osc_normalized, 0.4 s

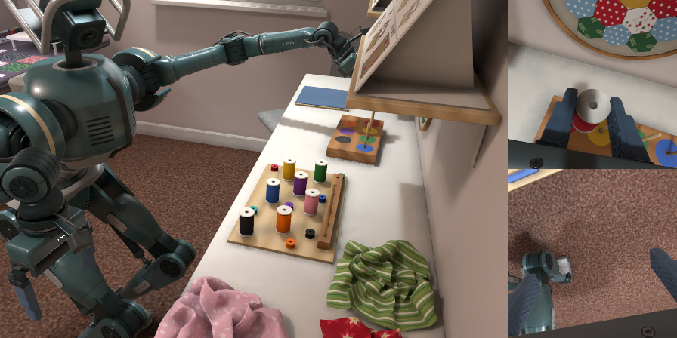R 336 -423 60, 0 0 -100, 0 -100 0, 110. L 687 495 168, 75 13 -65, 16 -99 0, 31. Base. Camera 793 -769 571, -31 81 -50, 93 37 3

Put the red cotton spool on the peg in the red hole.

[0.000, 0.000, 0.000, 0.000, 0.000, 0.000, -1.00, 0.059, 0.134, -0.019, 0.000, 0.000, 0.000, 0.54, 0.000, 0.000, 0.000]
